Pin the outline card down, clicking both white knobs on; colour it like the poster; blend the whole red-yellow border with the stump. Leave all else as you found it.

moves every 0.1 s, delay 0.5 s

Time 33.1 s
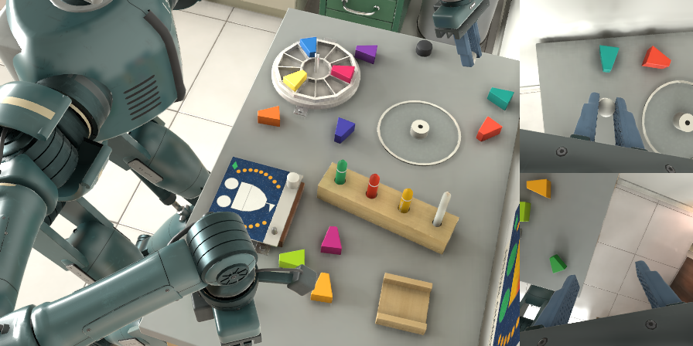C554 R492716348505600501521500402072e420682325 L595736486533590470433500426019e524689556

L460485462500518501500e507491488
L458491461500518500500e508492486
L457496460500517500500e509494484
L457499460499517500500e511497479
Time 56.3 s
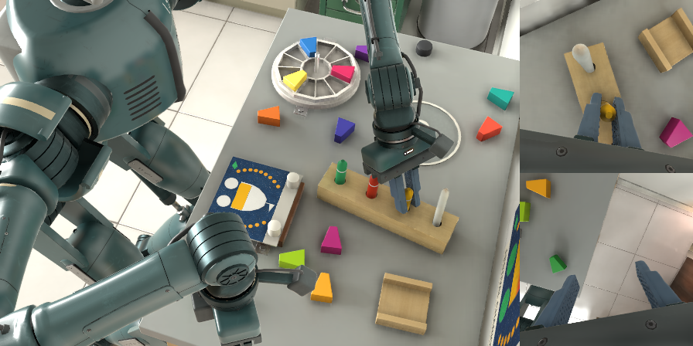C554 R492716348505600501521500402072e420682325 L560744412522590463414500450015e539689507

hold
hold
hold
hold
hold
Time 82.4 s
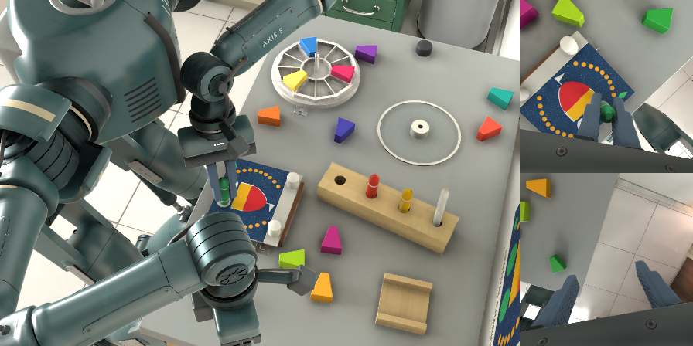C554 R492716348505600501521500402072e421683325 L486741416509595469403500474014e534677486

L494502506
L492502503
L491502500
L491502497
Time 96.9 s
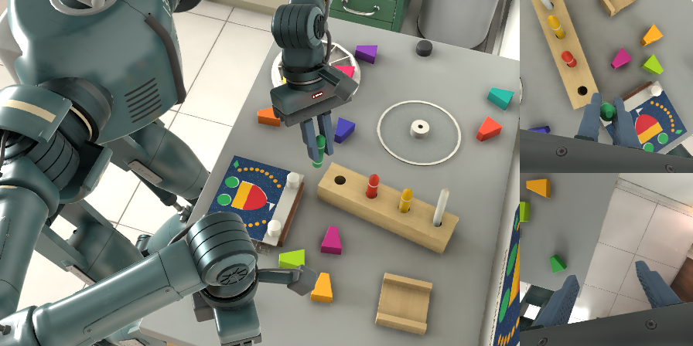C554 R492716348505600501521500402072e421683325 L519725424517592465410500457014e537674513

L464525494503506502500
L476520496502504501500
L485512498501503501500
L493506499
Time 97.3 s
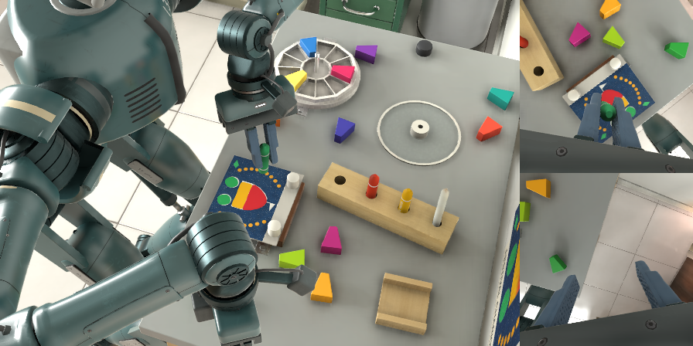C554 R492716348505600501521500402072e421683325 L497728420511594469405501467014e535670498

hold
hold
hold
L498502501
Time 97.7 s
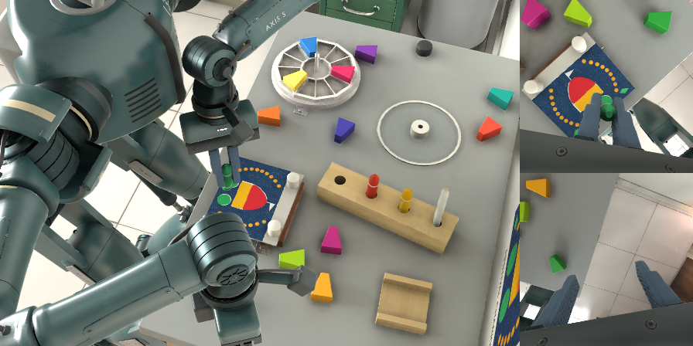C554 R492716348505600501521500402072e421683325 L485736419508595471404500474014e533672488

L497505503499500499500
L496509504
L496511503498500499500
L497511502499500500500
L498508502
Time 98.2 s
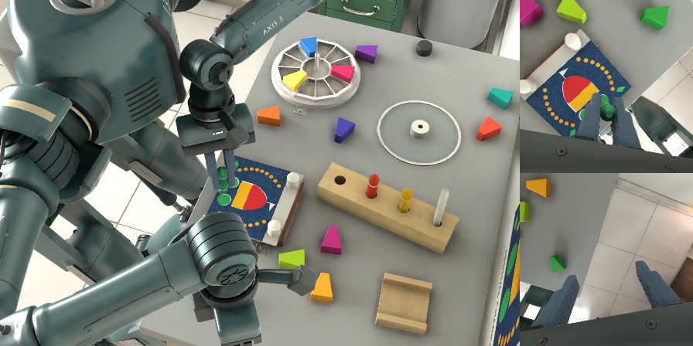C554 R492716348505600501521500402072e421683325 L485737419507595471403500474014e533673487

L501504503
L503503505
L506503505
L507503503
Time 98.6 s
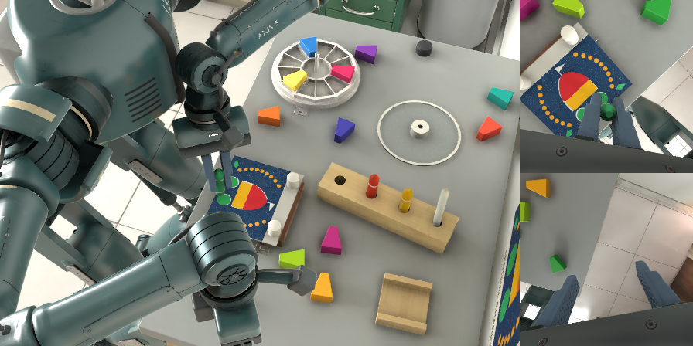C554 R492716348505600501521500402072e421683325 L483741420509595469403500474014e533675486

L508503500
L508503498
L507503496
L506503495
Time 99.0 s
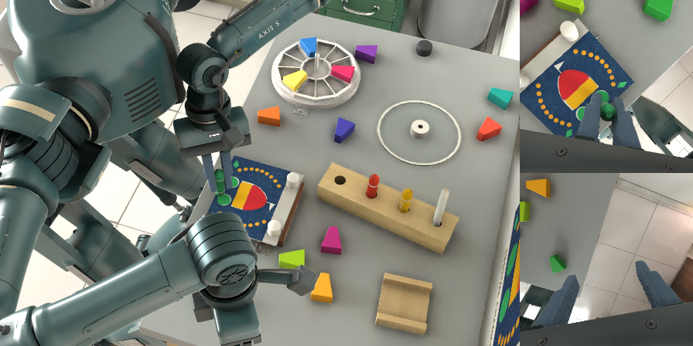C554 R492716348505600501521500402072e420683325 L484741421508595469403500474014e534675487

L504503493
L502503493
L500503493
L498503493
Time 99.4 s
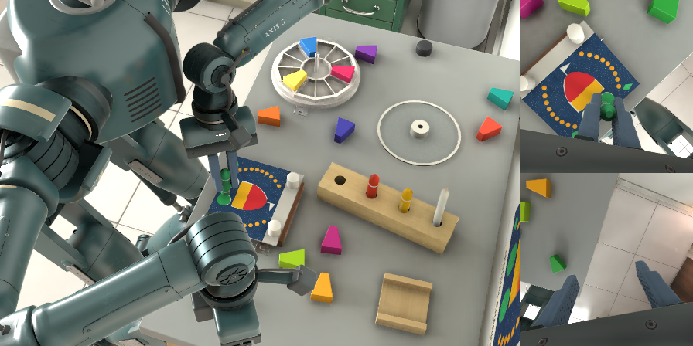C554 R492716348505600501521500402072e420683325 L486741421508595469403500474014e535676489

L496503494
L495503495
L494503497
L494503499
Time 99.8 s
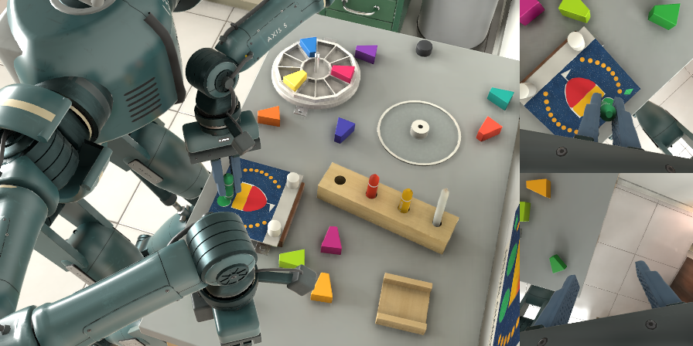C554 R492716348505600501521500402072e421683325 L487741418508595470403500474014e534676488

hold
L497503501
hold
hold
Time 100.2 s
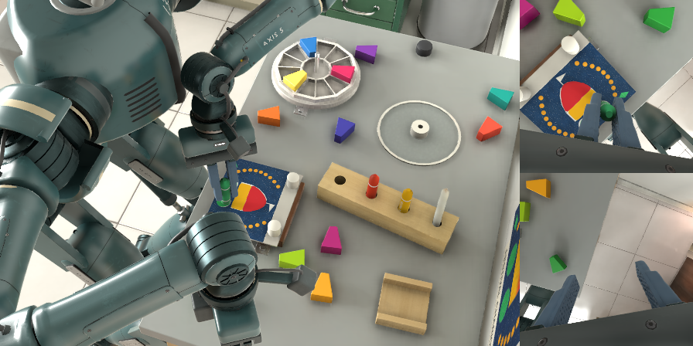C554 R492716348505600501521500402072e421683325 L485741416509595470403501474014e533676485

L504503500
L508502501
L509502502
L507502504
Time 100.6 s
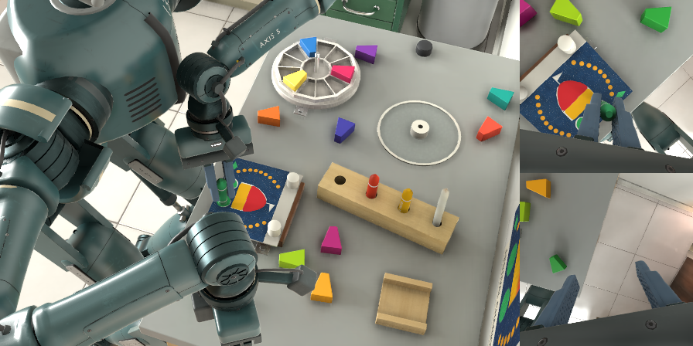C554 R492716348505600501521500402072e421683325 L484741416509595469403501474014e533676484

L505502506
L503502507
L502502506
L500501506e500495504
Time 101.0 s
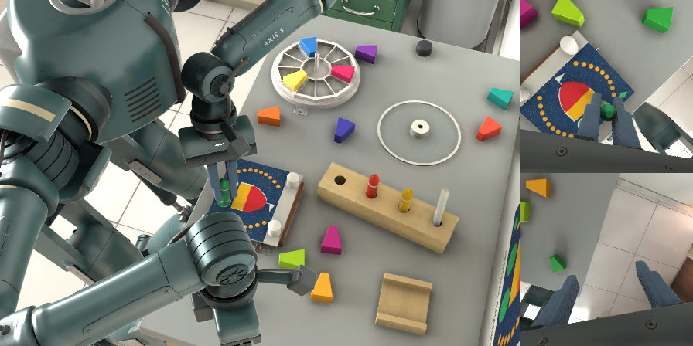C554 R492716348505600501521500402072e420683325 L486741417508595469403500474014e534676486

L500498505
L501494506
L502494511
L502499517
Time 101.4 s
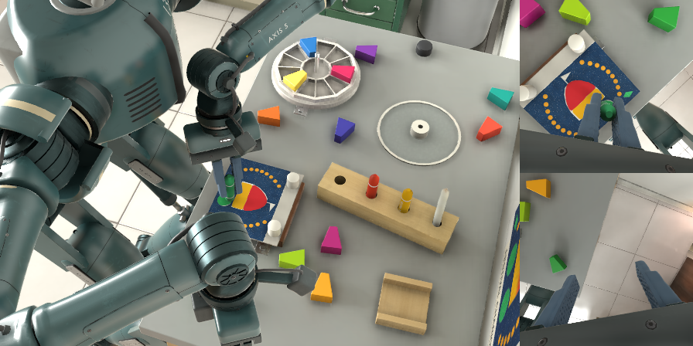C554 R492716348505600501521500402072e421683325 L487741418508595469403500474014e535676489

L501504514
L501507507
L503506502
L506503501
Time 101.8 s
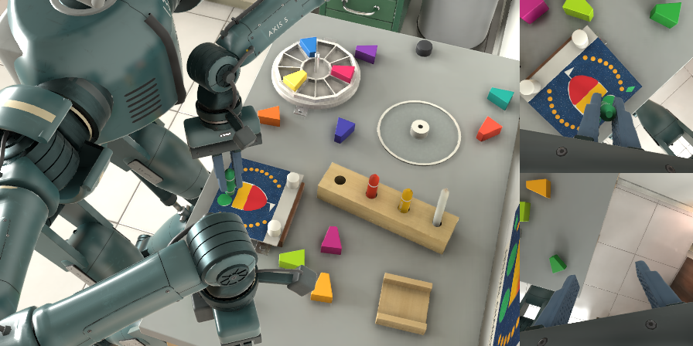C554 R492716348505600501521500402072e421683325 L488740422508595469403500474014e535674492

L507502502
L506502504
L504502506
L503502507
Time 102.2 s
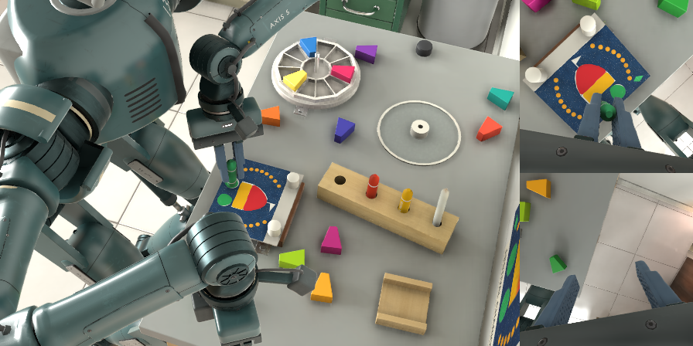C554 R492716348505600501521500402072e421683325 L488741425508595469403500474014e536675495

L501502507
L499502506
L497502506
L495502505
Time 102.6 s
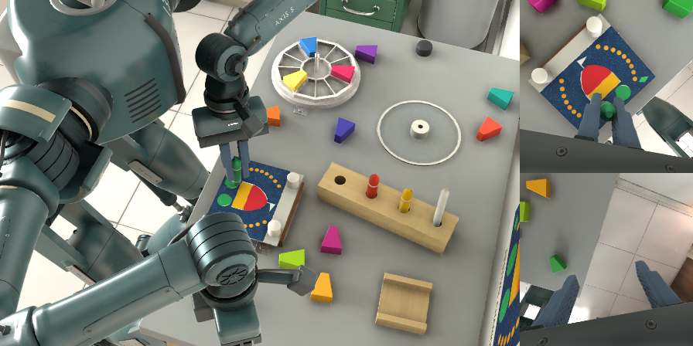C554 R492716348505600501521500402072e421683325 L491741427508595469403500474014e536676498

L494502504
L493502502
L493502500
L494501498
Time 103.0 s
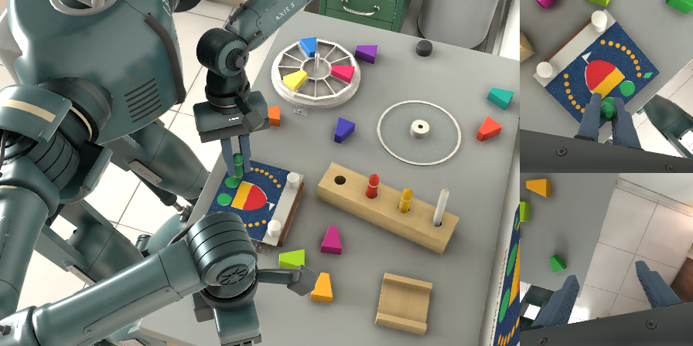C554 R492716348505600501521500402072e421683325 L491741429509595469403500474014e537675500

L496497498
L498492499
L499488500
L500487500
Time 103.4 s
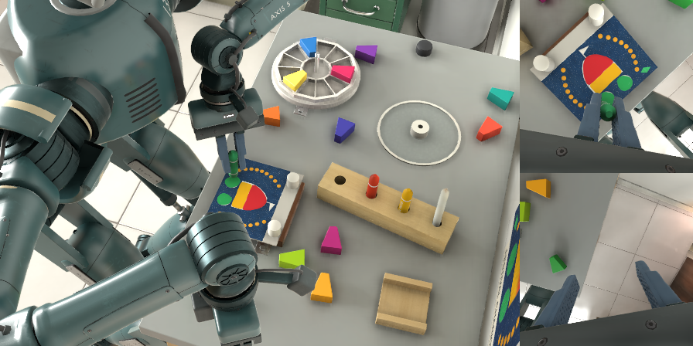C554 R492716348505600501521500402072e421683325 L488741430509595469403501474014e536675498

L500492500
L500497500
hold
hold
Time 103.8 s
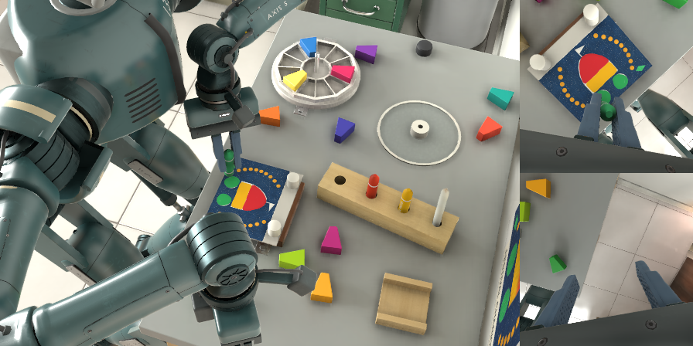C554 R492716348505600501521500402072e421683325 L487739430508595470403500474014e536674498

L504497499
L509492499499498500500
L518484499498496500500
L526479499498495499500
L536476497498494499500
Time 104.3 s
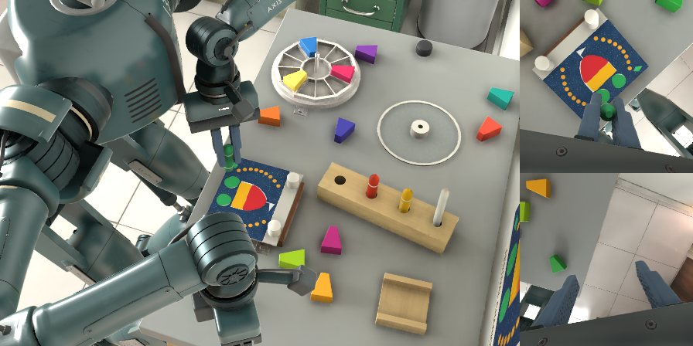C554 R492716348505600501521500402072e421683325 L487736430508595470403500474014e536672498

L543478497497493499500e499495528
L548485497497493499500
L550495497497493498500
L550506497497493498500
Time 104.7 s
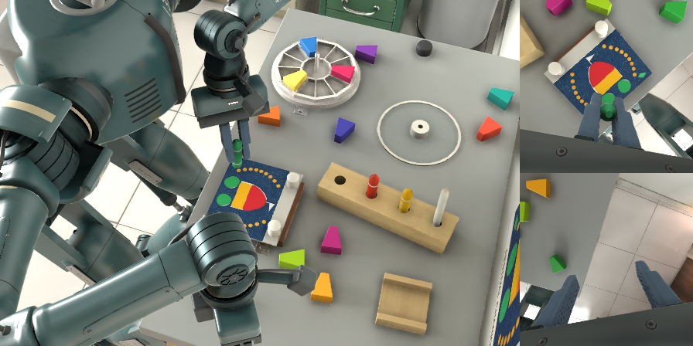C554 R492716348505600501522500402072e421683325 L494731429510594468405500470014e536671505

L549513497497493498500
L543517498497493498500
L535518498497494498500e501511507
L524515499498496499500
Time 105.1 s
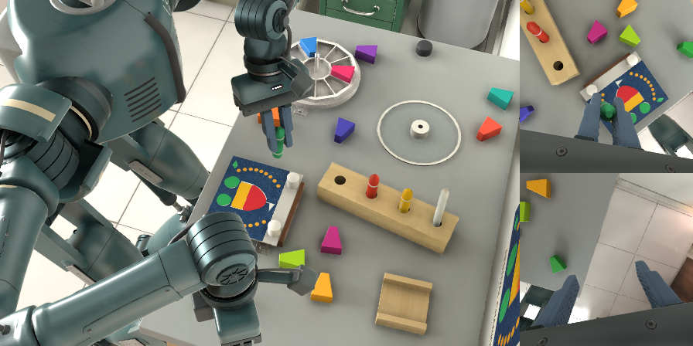C554 R492716348505600501521500402072e420683325 L513724428515593465408500461014e536671515

L514509499499498499500
L506504500
hold
hold
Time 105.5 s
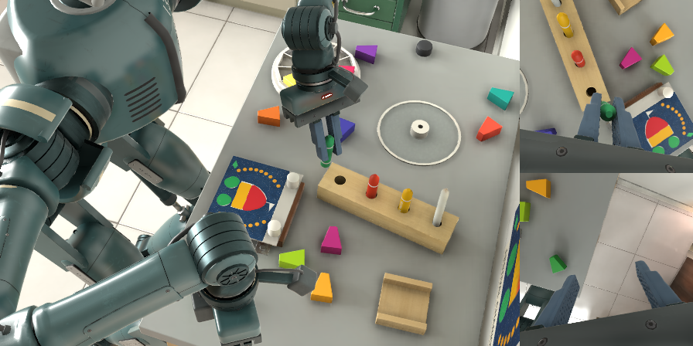C554 R492716348505600501521500402072e421683325 L531731427520591463412500452014e537678520

hold
L499504499
L498509498499500500500
L498515498
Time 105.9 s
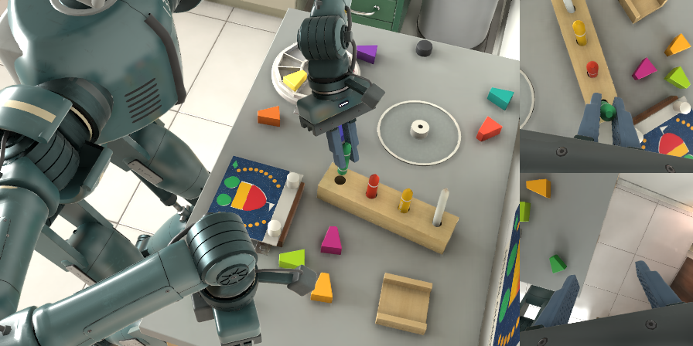C554 R492716348505600501521500402072e421683325 L535733427522590463413500450014e537679521

L499517499
L499519500
L500517500
L500513500
L500509500
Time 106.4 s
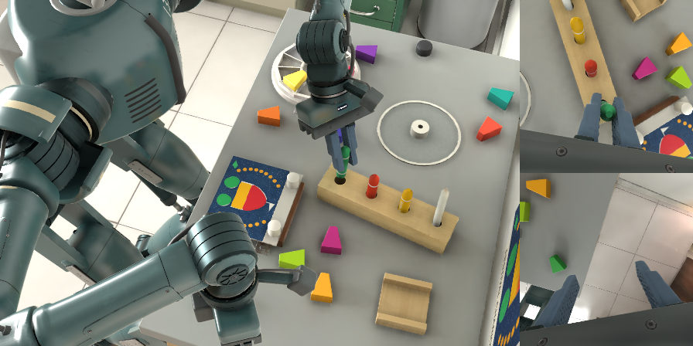C554 R492716348505600501521500402072e421683325 L535736426522590462413500450014e538681520

hold
hold
L500500500
hold
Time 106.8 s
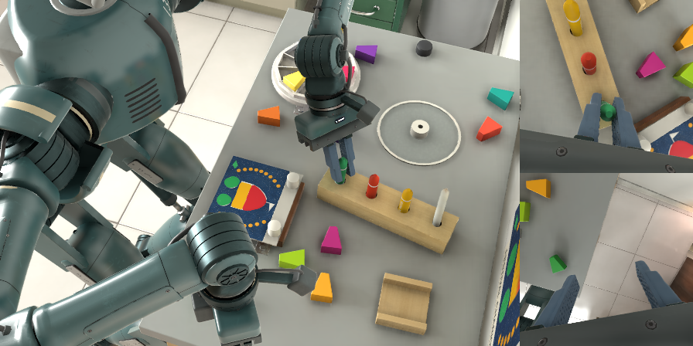C554 R492716348505600501522500402072e421683325 L535743426522590462413500450014e538685520

L500500500499500500521
hold
hold
hold
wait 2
